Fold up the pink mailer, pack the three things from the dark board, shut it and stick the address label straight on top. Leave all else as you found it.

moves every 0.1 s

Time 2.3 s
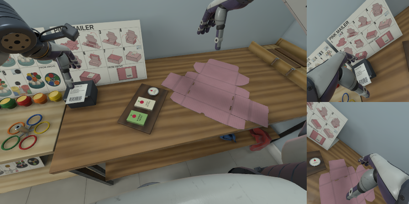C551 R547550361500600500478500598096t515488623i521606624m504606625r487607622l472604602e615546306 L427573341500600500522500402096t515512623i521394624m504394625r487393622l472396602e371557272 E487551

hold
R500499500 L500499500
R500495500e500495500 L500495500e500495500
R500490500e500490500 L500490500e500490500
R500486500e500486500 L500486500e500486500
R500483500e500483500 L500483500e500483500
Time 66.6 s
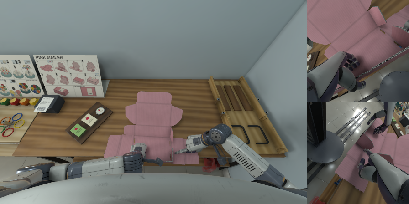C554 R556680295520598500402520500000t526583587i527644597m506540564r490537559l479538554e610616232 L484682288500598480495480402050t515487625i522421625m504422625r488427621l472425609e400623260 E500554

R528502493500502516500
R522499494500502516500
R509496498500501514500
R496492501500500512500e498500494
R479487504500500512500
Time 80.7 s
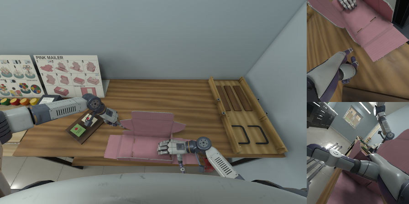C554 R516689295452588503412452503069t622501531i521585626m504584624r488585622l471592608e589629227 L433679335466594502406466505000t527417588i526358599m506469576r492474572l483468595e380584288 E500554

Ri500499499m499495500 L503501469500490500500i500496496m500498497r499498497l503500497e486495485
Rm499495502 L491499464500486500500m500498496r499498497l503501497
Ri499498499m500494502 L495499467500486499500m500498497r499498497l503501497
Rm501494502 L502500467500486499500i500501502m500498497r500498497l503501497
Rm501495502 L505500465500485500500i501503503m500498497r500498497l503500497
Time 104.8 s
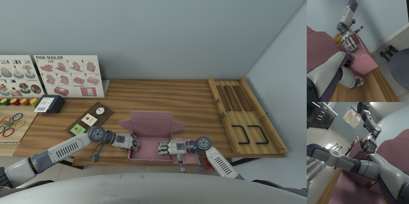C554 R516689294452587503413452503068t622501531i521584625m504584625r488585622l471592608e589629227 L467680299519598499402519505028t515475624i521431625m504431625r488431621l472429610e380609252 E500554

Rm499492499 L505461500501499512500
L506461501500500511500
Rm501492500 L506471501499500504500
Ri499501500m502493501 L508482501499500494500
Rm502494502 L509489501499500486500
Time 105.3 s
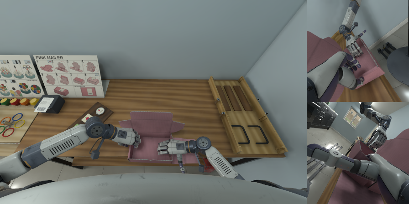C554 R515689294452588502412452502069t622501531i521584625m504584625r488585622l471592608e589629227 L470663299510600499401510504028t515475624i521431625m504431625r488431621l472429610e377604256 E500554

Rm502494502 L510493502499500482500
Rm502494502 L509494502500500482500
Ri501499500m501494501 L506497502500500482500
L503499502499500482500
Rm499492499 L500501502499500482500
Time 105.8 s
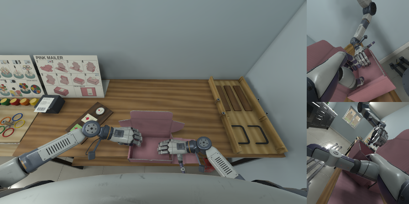C554 R516688295451587503413451503069t622501531i521584625m505585626r488585622l471592608e589629227 L475660299542591498409542504028t515475624i521431625m504431625r488431621l472429610e377606251 E500554

Rm498492498 L499502501499500482500
L498503501499500482500
Rm498492498 L497504501499500482500
Rm499492499 L497505501500500482500
Rm500492500 L498507501500500484500
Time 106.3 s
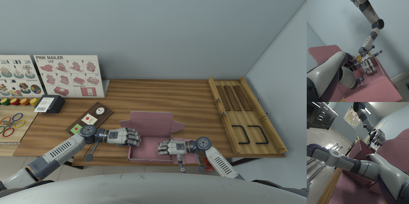C554 R515689294452588502412452502068t622501531i521584625m503584624r488585622l471592608e589629227 L475661300569572497428569503028t515475624i521431625m504431625r488431621l472429610e384614243 E500554

Ri500501500m502492501 L499510501499500487500
Rm503493502 L499512501499500492500
Rm503494502 L500513501500500496500
Rm503494502 L500514500t499504501
Rm502493501 Lt499509502
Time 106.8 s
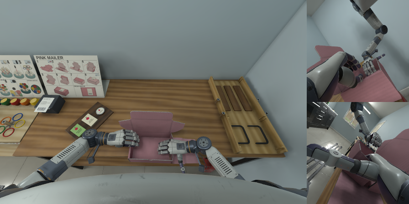C554 R516689295452587503413452503069t622501531i521585625m505585626r488585622l471592608e589629227 L474665300579561497439579503018t516464622i521431625m504431625r488431621l472429610e390619242 E500554

Ri500499500m501493500 L503510500t499514503
Rm500493499 Lt499518503
Rm499493498 Lt499521503
Rm498493498 Lt499523503
Lt499525503
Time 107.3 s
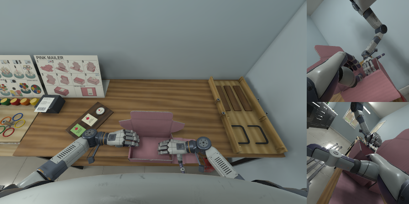C554 R516689295452588503412452503068t622501531i521584625m503584624r488585622l471592608e589629227 L474665300578562497438579503018t516464622i521431625m504431625r488431621l472429610e390619242 E500554

Rm499493500 L503509500t499527503
Rm500493501 Lt499529503
Ri499501500m501493501 Lt499530502
Ri499501501m502493502 Lt499530501
R501500500m503493502 L503502500499500504500t499531501e495496502
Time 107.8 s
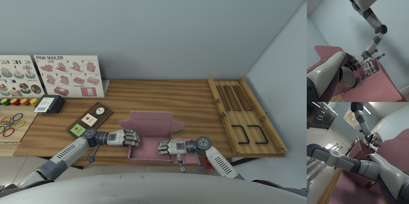C554 R516688295452588503412452503069t622501531i520585626m504585626r488585622l471592608e588629228 L475664300578563497437578503024t515470623i521431625m504431625r488431621l472429610e389619242 E500554

R500489500i500499500m503493502 L504490500499500511500t499532501e482485504
R499480500m503493499 L505486500499499516500t499528500
R500474500m500500498 L506489500499498518500
R502478499m498504498 L508494499500498516500t500491500
R503488499m498506499 L505498499500498510500t501479500
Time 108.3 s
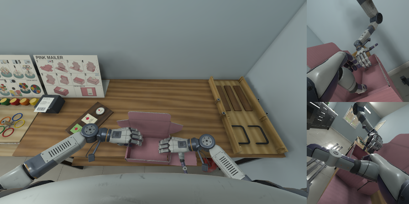C554 R516678294453588502412453503067t622501531i520584626m505581625r488585622l471592608e593627225 L477660299557582498418557501047t514493625i521431625m504431625r488431621l472429610e380610246 E500554

L502500500500499503500t501479500
Lt501487499
Lt500494500
hold
R500501500 L499500500500500498500
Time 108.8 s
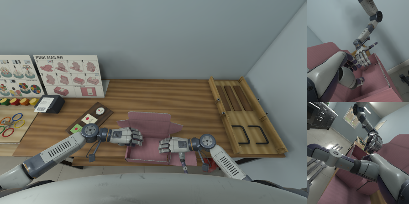C554 R517678294453588502412453503068t622501531i520584626m504584625r488585622l471592608e594626225 L477660299557582498418557500029t515476625i521431625m504431625r488431621l472429610e379609246 E500554

R499503500 L498500500500500496500
R501499500500500499500 L501501500500500503500
R505491500 L506502499500499512500
R510488499500500498500 L509501499500497517500
R513490498500500498500 L510501499499497518500
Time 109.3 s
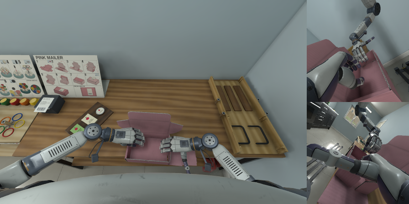C554 R519675293455589502411455503068t622501531i520584626m504584625r488585622l471592608e596625225 L479661299543590499410543498029t515475625i521431625m504431625r488431621l472429610e378607249 E500554

R518491498500500497500 L509501499499497518500
R524491498500500496500 L509501499500497518500
R528491498500501496500 L509502499500497518500
R530491497500501495500 L509502500499497518500
R531491497499500495500 L510502500499497518500
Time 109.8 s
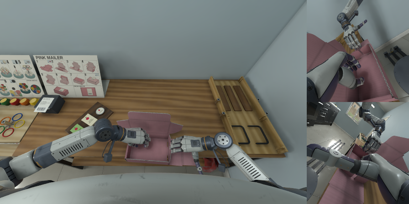C554 R533670292462593502407462504068t622501531i520584626m504584625r488585622l471592608e605618222 L483662298511599499401511493029t515475625i521431625m504431625r488431621l472429610e382609259 E500554

R530491497499500495500 L509503500500497518500
R520495498 L506502501500498512500
R508498499 L502501500500499505500
hold
R499500500 L499500500
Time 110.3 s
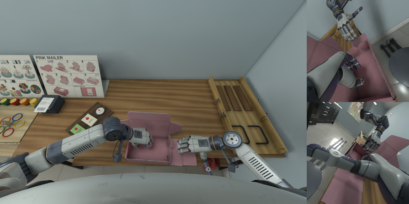C554 R540668291465594501406465504068t622501531i520584626m504584625r488585622l471592608e611613220 L484663298496600500401496491029t515475625i521431625m504431625r488431621l472429610e388613264 E500554

hold
hold
Rt496494520i500509500m499492501r500489500l499502500
Rt497502525i501512499m499494502r497493502l501493503
Rt496512527i502513498m500488497r498487498l502490503
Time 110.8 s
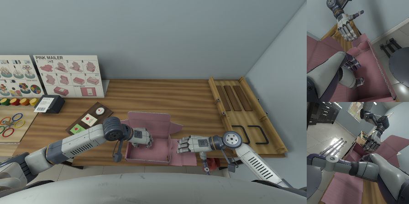C554 R540668291465594501406465504071t619500552i521594625m504578626r486577623l471589609e610613221 L484663298496600500401496491029t515475625i521431625m504431625r488431621l472429610e388613264 E500554

Rt494510521i502513498m501488497r499487497l502490503
Rt492517521i502513497m501488496r501488497l503490502
Rt488522522i502513496m501488495r501488496l503490502
Rt485523520i501513495m500489495r501489496l503490501
Rt481526516i501512494m500489494r501489495l504490501
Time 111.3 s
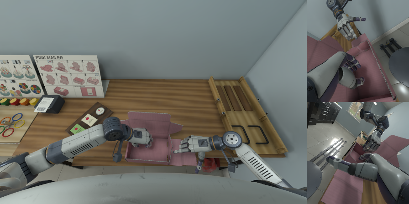C554 R540668291465594501406465504041t603530586i524615619m505558618r487556616l473572612e610613221 L484663298496600500400496491029t515475625i521431625m504431625r488431621l472429610e388613264 E500554

Rt479526512i501512494m500490494r502489494l504490500
Rt479526505i501512493m500490493r502490494l505490499
Rt479525499i501511493m500491493r501490493l505490499
Rt480524494i501507494m500491492r501491493l506490498
Rt479522491i501505495m500492492r502491492l506490498
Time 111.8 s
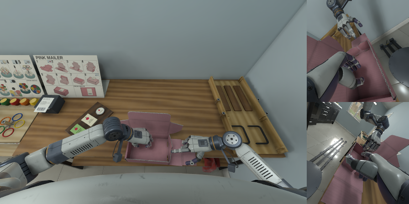C554 R540668291465594501406465504001t570571590i525631609m505542606r490540606l474555611e610613221 L484663298496600500400496491029t515475625i521431625m504431625r488431621l472429610e388613264 E500554

Rt479518490i501506495m500492492r502492492l506491497
Rt483511490i501508492m501493491r501492492l506493498
Rt490506493i501507493m500493491r501493491
R500500499t496503496m500494491r500494491l506497498
Rt500501498i500504496m500495491r501494491l506499499
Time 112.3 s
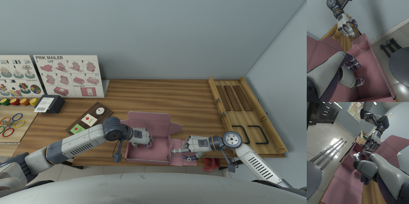C554 R540668291465594501406465504000t549587579i527639602m505531592r491528591l476546609e610613220 L484663298497600500400496491029t515475625i521431625m504431625r488431621l472429610e388613264 E500554

Rt498499501i500504495m500495490r501495491l506498499
Rt492497506i500504495m500497492r501496491l504497498
R509501495500504498500t492497506i500504495m500499494r500498493l503499499 L499505500
R526505485499510495500t491498505m500501496r500500495 L497514500
R538507477499513494500t491499504m500501497r500500496l503499499 L496521499500501500500
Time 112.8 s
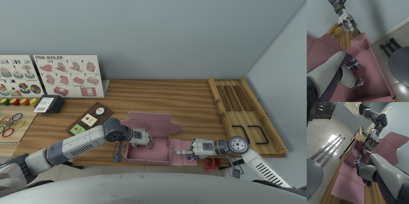C554 R548670287470595503406470513000t540583585i526643598m505528581r492524580l479544608e613609215 L483667298497600499400496491029t515475625i521431625m504431625r488431621l472429610e388613263 E500554

R542508475499514494500t491500503i501504496m500501497r500501496l503499499 L496522498
R542508476499515493500t492500501i501504495m500502496r500501496e503472460 L495523499500501500500
R541509476498515493500t494500501i501502498r500501496l503499499 L495524500500502500500
R534510477498514494500t496500500i500499501m500502496r500501496 L495522500
R525513479499512496500t497500500m500502497r500501497 L497519500
